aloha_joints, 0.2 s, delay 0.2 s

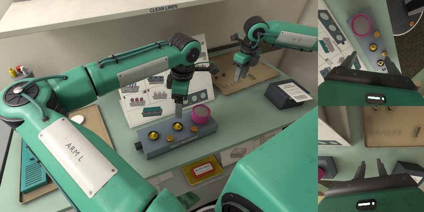R joints 81 67 -73 119 -89 99 49, 487 -337 121, -1 0 -100, 5 -100 0, 34. L joints 100 22 -88 113 100 -91 -41, 457 8 162, 0 0 -100, -73 68 0, 86. Torso joints 553. Base. Camera 96 294 610, 62 -35 -70, -52 -85 -4
[1.744, 0.380, -1.537, 1.974, 1.750, -1.594, -0.722, 0.78, 1.412, 1.171, -1.273, 2.081, -1.545, 1.733, 0.851, 0.31, 0.553, 0.000, 0.000, 0.000]

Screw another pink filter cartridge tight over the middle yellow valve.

[1.775, 0.691, -1.578, 2.054, 1.758, -1.602, -0.337, 0.78, 1.409, 1.172, -1.274, 2.081, -1.548, 1.731, 0.849, 0.31, 0.554, 0.000, 0.000, 0.000]
